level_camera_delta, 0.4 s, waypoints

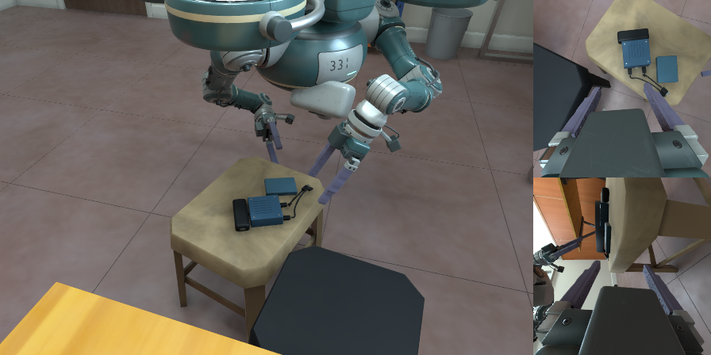R 34 647 899, 22 23 -95, -5 97 23, 80. L 114 520 620, -46 88 -6, -14 0 99, 80. Camera 940, 0 63 78, 100 0 0

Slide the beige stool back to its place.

R505516504501499500500 L500500501
